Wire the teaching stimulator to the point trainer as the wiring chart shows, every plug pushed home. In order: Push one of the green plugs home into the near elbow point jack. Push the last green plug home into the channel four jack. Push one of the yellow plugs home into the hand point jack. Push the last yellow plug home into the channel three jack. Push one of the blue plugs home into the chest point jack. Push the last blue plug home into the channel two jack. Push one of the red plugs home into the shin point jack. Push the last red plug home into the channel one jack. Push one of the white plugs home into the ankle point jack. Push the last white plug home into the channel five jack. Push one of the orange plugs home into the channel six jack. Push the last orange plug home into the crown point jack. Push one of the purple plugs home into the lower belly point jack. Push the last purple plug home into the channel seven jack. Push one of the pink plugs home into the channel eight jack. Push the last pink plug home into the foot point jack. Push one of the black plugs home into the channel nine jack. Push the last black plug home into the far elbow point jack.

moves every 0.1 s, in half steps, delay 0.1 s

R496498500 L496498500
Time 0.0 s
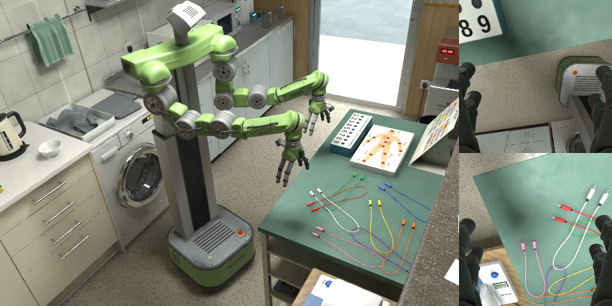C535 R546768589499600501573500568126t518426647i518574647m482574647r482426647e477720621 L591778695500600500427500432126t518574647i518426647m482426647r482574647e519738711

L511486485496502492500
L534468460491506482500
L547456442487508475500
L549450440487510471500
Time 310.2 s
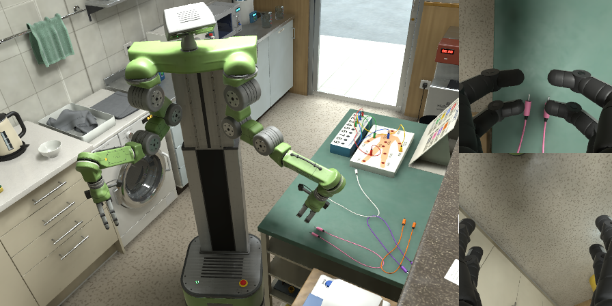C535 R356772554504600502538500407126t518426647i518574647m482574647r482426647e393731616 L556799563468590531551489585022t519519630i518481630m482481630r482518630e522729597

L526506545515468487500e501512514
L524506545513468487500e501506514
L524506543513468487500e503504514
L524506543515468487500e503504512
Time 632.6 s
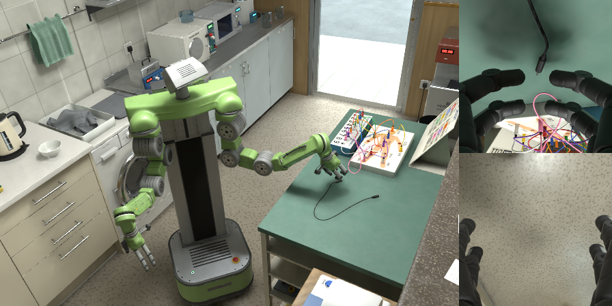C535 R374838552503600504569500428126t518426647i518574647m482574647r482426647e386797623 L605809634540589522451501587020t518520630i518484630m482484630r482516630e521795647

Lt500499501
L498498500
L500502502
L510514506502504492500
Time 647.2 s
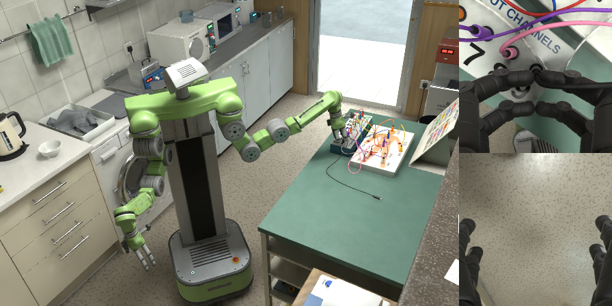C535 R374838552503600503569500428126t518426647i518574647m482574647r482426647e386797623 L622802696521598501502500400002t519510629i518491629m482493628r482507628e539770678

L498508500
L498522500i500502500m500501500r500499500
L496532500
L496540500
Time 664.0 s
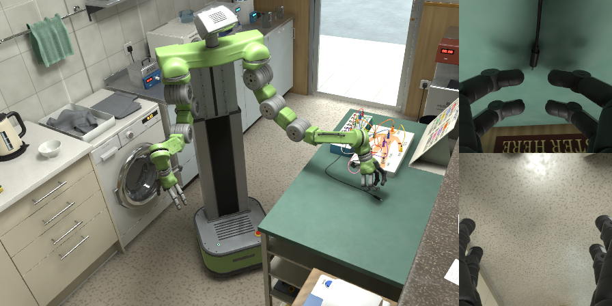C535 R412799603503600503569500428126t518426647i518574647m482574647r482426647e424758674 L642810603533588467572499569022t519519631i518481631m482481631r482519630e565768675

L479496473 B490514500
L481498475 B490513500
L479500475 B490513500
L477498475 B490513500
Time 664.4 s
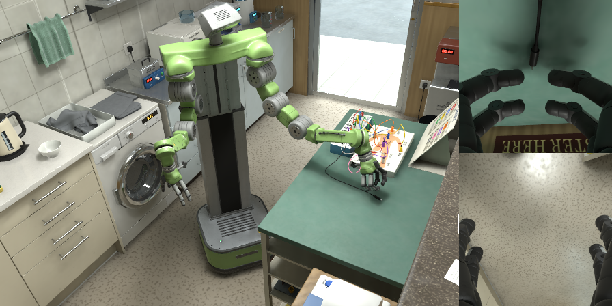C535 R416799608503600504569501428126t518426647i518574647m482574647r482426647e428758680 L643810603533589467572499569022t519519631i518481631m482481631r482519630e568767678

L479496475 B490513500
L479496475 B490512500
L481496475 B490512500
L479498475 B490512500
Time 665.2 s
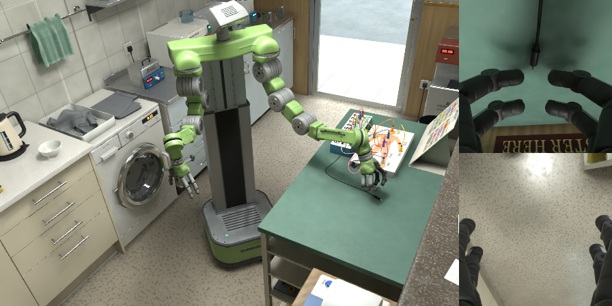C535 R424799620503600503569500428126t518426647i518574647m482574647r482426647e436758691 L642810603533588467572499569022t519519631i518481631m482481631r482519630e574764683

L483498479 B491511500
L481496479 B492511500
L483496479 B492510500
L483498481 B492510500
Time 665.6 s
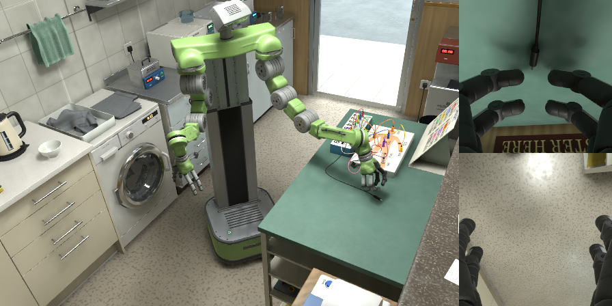C535 R428799625503600503569500428126t518426647i518574647m482574647r482426647e440758696 L643810603533588467572499569022t519519631i518481631m482481631r482519630e576763685

L483498481 B492510500
L485498483 B493509500
L485498483 B493509500
L485498483 B493509500
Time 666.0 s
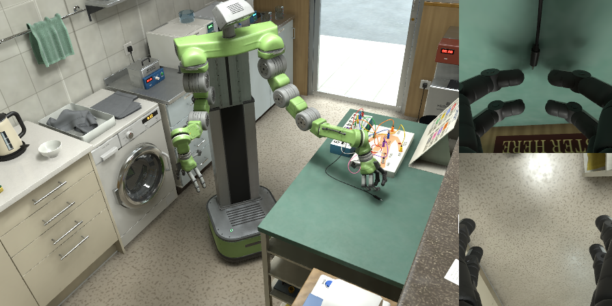C535 R431799629503600503569500428126t518426647i518574647m482574647r482426647e443758701 L643810603533588467572499569022t519519631i518481631m482481631r482519630e578761687

L487498485 B493508500
L489496487 B494508500
L487496485 B494508500
L489498485 B494507500
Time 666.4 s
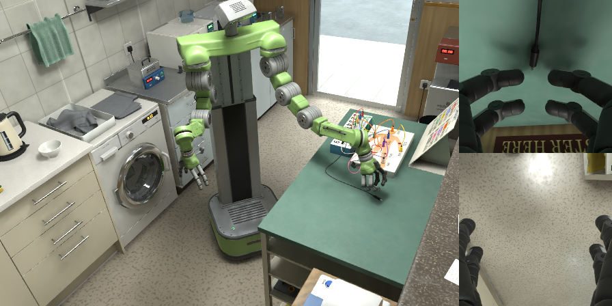C535 R434799633503600503569500428126t518426647i518574647m482574647r482426647e446758704 L643809603533588467572499569022t519519631i518481631m482481631r482519630e580760689

L489500489 B495506500
L489496489 B495506500
L491498490 B495506500
L490498492 B496505500
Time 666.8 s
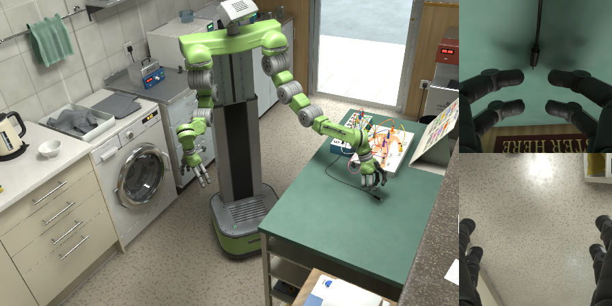C535 R436799636503600504569500428126t518426647i518574647m482574647r482426647e448758707 L643810603533588467572499569022t519519631i518481631m482481631r482519630e582758690

L490496492 B497505500
L492498492 B497505500
L494498494 B497504500
L494498496 B497503500
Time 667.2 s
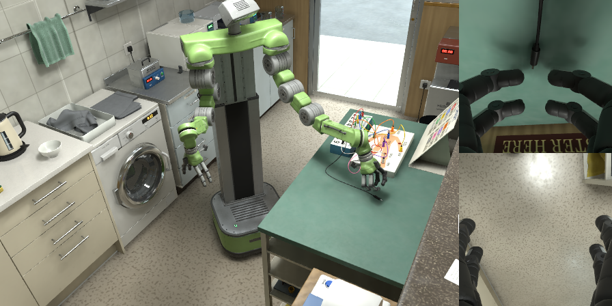C535 R438799638503600504569500428126t518426647i518574647m482574647r482426647e450758709 L643810603533588467572499569022t519519631i518481631m482481631r482519630e583757690

L494498496 B497503500
L494498498 B498503500
L494496498 B498502500
hold
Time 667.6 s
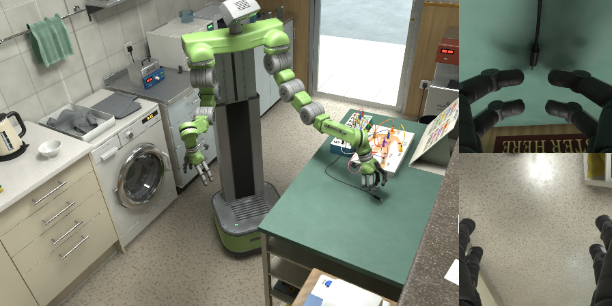C535 R439799639503600503569500428126t518426647i518574647m482574647r482426647e451758710 L643810603533588467572499569022t519519631i518481631m482481631r482519630e583757691

B499501500
L496498500
hold
hold
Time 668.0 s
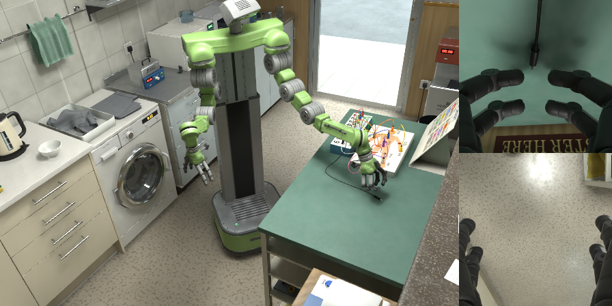C535 R439799640503600504569500428126t518426647i518574647m482574647r482426647e451758711 L643810603533588467572499569022t519519631i518481631m482481631r482519630e583756691

L504518494488504491500
L511536489479508483500
L510542493477508481500
L506536494477508481500
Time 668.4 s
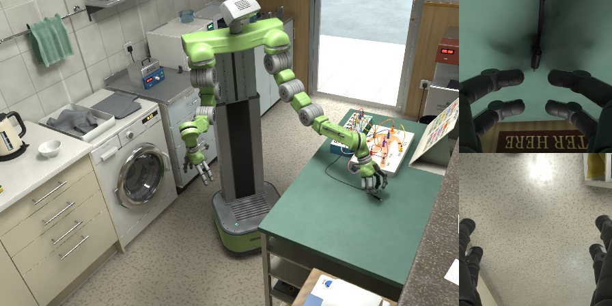C535 R439799640503600504569500428126t518426647i518574647m482574647r482426647e451758711 L645816600539581456575500566022t519519631i518481631m482481631r482519630e581764695

L502532498479508481500
L500526500481506485500
L500516502486504491500
L500504502494502496500
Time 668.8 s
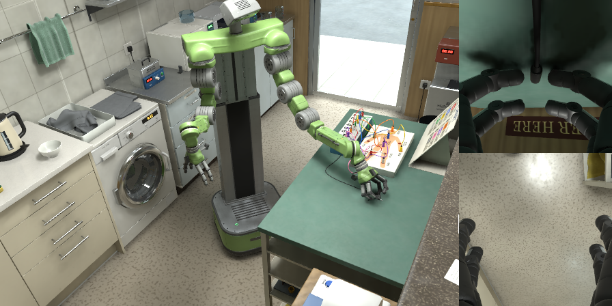C535 R439799640503600504569500428126t518426647i518574647m482574647r482426647e451758711 L645821599544571445578500563022t519519630i518481630m482481631r482519630e578771701

hold
hold
Lt500495500i500505500m500505500r500495500
hold
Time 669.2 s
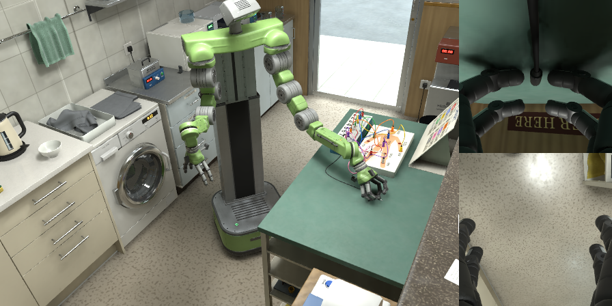C535 R439799640503600504569500428126t518426647i518574647m482574647r482426647e451758711 L645821599545569444578500562020t519518630i518482630m482482631r482518631e578771701

Lt500495500m500505500r500495500
Li500505500m500505500r500495500
Lt500498501m500505500r500495500
Lt500498501i500504501m500505500r500495500
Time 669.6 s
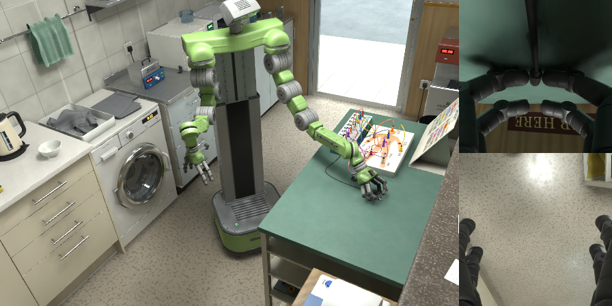C535 R439799640503600504569500428126t518426647i518574647m482574647r482426647e451758711 L645821599545569444578500562010t519513630i518487630m482488631r482512631e578771701

Lt500502500i500499500m500505500r500495500
Lt500502500i500499500m500505500r500495500
Lm500505500r500495500
Lt500496499i500506498m500504497r500496497
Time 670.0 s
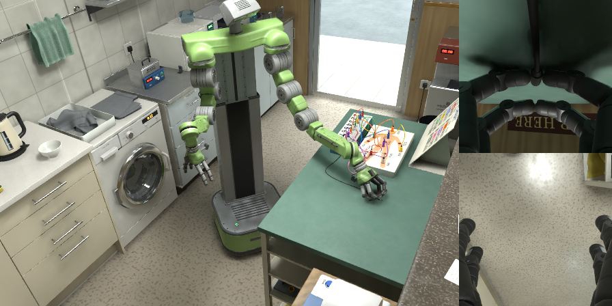C535 R439799640503600504569500428126t518426647i518574647m482574647r482426647e451758711 L645821599545569444578500562010t519514630i518488630m482493631r482507631e578771701

Lt500492497i500512494m500509493r500491493
Lt500490495i500516492m500513490r500487490
L498498504
L498490504t500490495i500516491m500513491r500487491
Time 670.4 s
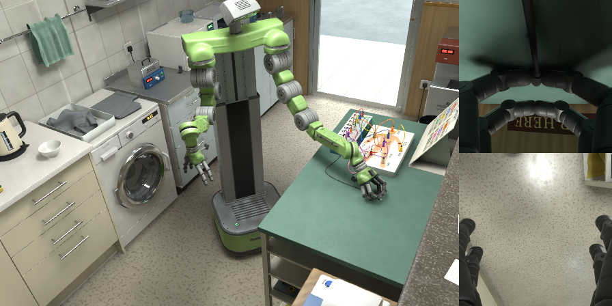C535 R439799640503600504569500428126t518426647i518574647m482574647r482426647e451758711 L645821600545569444578500562006t519512630i518489630m482494629r482506629e578772701

L500480502t500491495i500513492m500511493r500489493
L500468500t500494497i500509495m500507496r500493496
L500460502t500495498i500507496m500505497r500495497
L498452502
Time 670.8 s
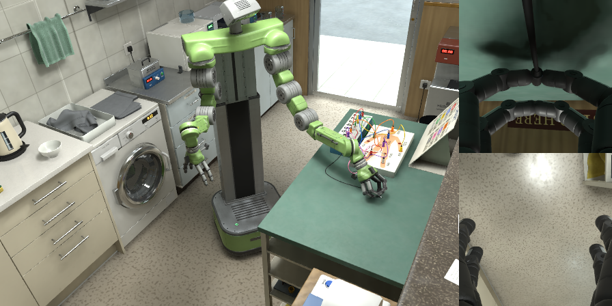C535 R439799640503600504569500428126t518426647i518574647m482574647r482426647e451758711 L645815600545569444578500562006t519512630i518489630m482494630r482506629e578771702

L500460502
L500480502i500508496
L500494502
hold
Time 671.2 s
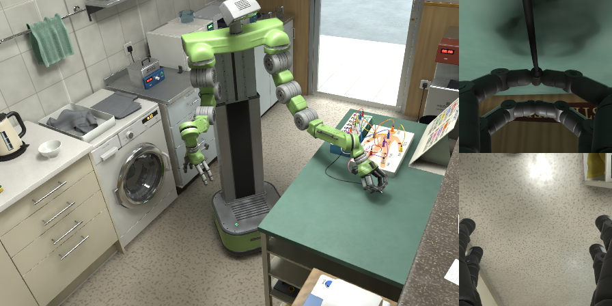C535 R439799640503600504569500428126t518426647i518574647m482574647r482426647e451758711 L645810600545569444578500562006t519512630i518489631m482494630r482506629e578771702

hold
hold
L493474518500490504500
L488450533501480510500
L486436543501474512500t500495497i500509495m500506496r500494496
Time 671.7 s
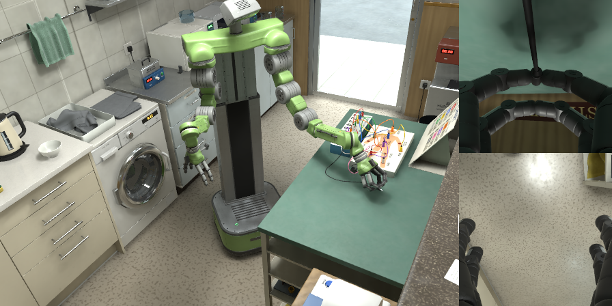C535 R439799640503600504569500428126t518426647i518574647m482574647r482426647e451758711 L644805603546571447573503568006t519512630i518489631m482494630r482506629e577771703

L486432549501470512500t500494496i500510494m500508495r500492495
L485430555503470514500t500493496i500512493m500509495r500491495
L483430559503468516500t500492495i500513492m500511493r500489493
L485434563501468516500t500491495i500515491m500512493r500488493
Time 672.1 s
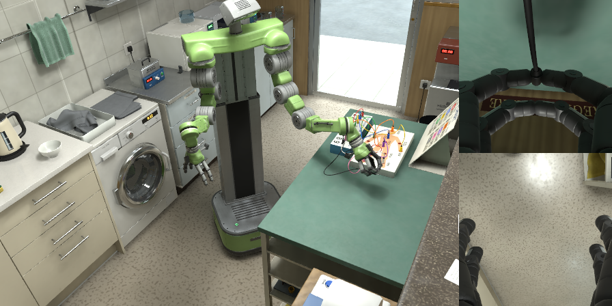C535 R439799640503600504569500428126t518426647i518574647m482574647r482426647e451758711 L641790615549577459556509583006t519511630i518489631m482494629r482506629e575770704

L485438569499468518500t500490494i500516490m500513491r500487491
L486442573499468520500
L486448575497468520500
L488454578495468520500
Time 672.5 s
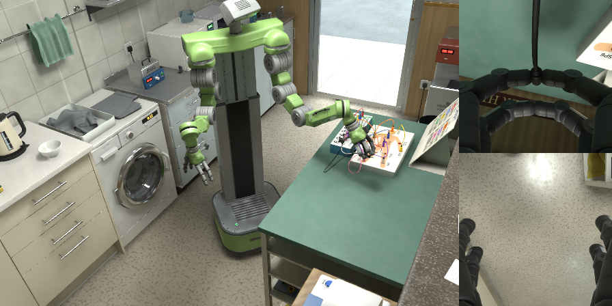C535 R439799640503600504569500428126t518426647i518574647m482574647r482426647e451758711 L638778631547582468533517593006t519511630i518489631m482494629r482506629e575768707

L490460578493468520500
L494464576491468520500
L496468576491468520500e509488522
L498472574491468520500
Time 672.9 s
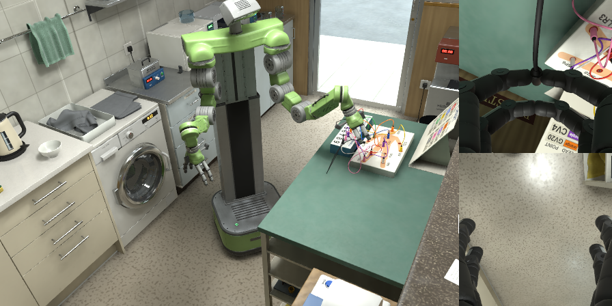C535 R439799640503600504569500428126t518426647i518574647m482574647r482426647e451758711 L636770648542586473507527596006t519511630i518490630m482494629r482506629e576766713

L502474572489468517500
L507478568489468517500
L509482567489468517500
L513484565489466515500
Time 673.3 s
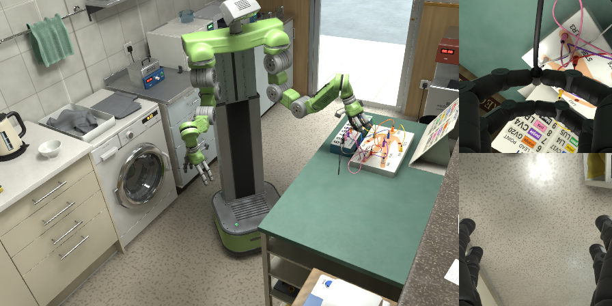C535 R439799640503600504569500428126t518426647i518574647m482574647r482426647e451758711 L638765664537589475477535591006t519511630i518490630m482494629r482506629e576762721

L517486561487466513500
L523490555487468511500t499492495i501513492m500511493r500489493
L527490551489468511500t499495497i501509495m500507496r500493496
L530492550489466511500t499496497i501507496m500505497r500495497
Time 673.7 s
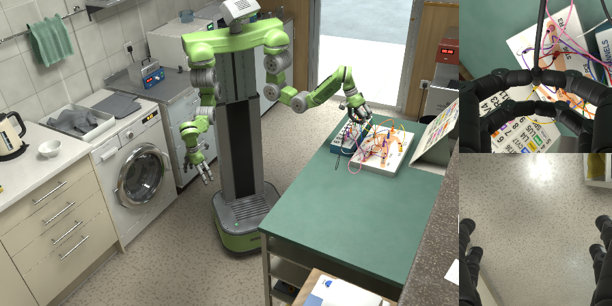C535 R439799640503600504569500428126t518426647i518574647m482574647r482426647e451758710 L644763676535590475452540578006t518512630i518490631m482494630r482506629e577759727

L532496546488466509500i501507496
L534496542488466507500i501507496
L536498540488466507500i501507496
L536500538486466507500
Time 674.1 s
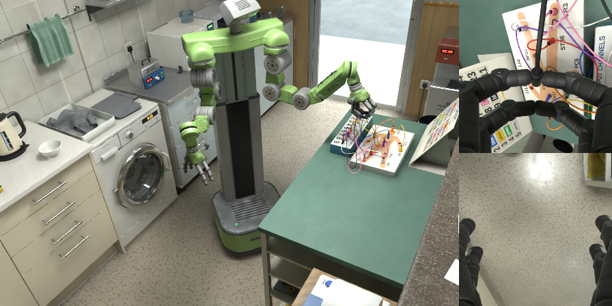C535 R439799640503600504569500428126t518426647i518574647m482574647r482426647e451758710 L651763684535590476433542561006t518512630i518490631m482494630r482506629e580756731

L538500536486466505500
Re500502500 L538502532486468505500e507490516
L539506530484468505500t501495498i500508496m500506497r500494497
L539508528484468505500t501494497i500510495m500508496r500492496
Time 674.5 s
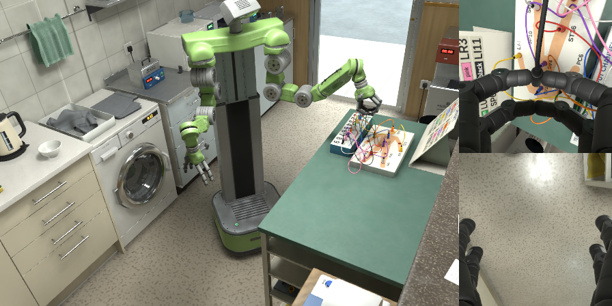C535 R439799640503600504569500428126t518426647i518574647m482574647r482426647e451758710 L660764691537590474418544537006t518512630i518490631m482494630r482506629e582755734

L541508526482468503500t500493496i500511494m500509495r500491495
L541508524482468503500t500492495i500513492m500511493r500489493
L539506522482468503500t500491494i500514491m500512492r500488492
L539508522482468505500t500490494i500515490m500513491r500487491
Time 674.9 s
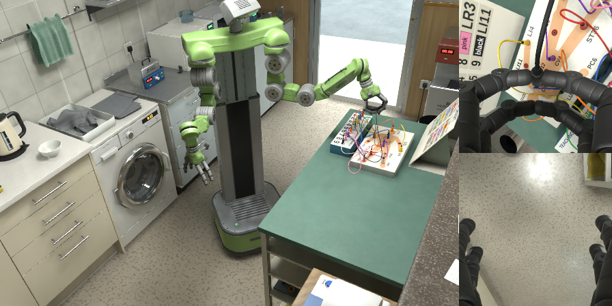C535 R439799640503600504569500428126t518426647i518574647m482574647r482426647e451759710 L669766695540587472411544510006t518512630i518490631m482494630r482506630e586755737

L539510520482468505500
L541510518482468503500i500514491m500512492r500488492
L537508518484470501500i500516490m500513491r500487491
L521506511490482501500
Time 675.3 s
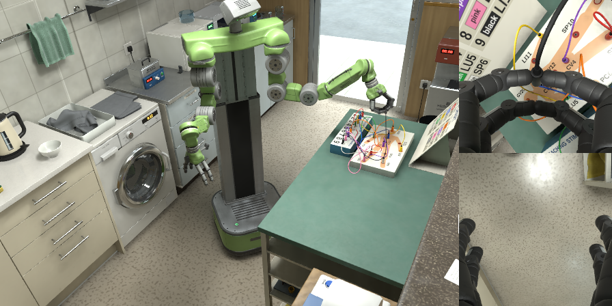C535 R439799640503600504569500428126t518426647i518574647m482574647r482426647e451759710 L679769699543585471410540483006t518512630i518490631m482494630r482506630e589755738

L506500504
Lt500493496i500511494m500509495r500491495
Lt500495497i500507496m500505497r500495497
L498502502498500498500
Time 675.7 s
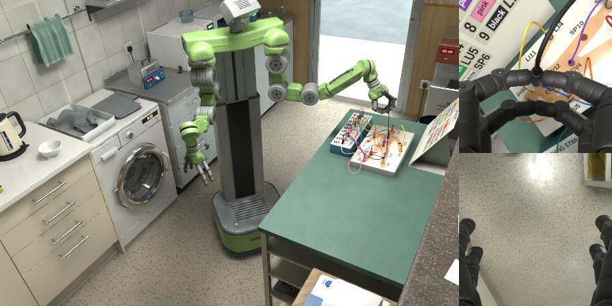C535 R439799640503600504569500428126t518426647i518574647m482574647r482426647e451759710 L680769700544585470410539480006t518512630i518490631m482494630r482506630e589756738

L508526500494500502500
L518550499490498505500
L522560497484496509500
L522560497477496511500t500494497i500509495m500507496r500493496
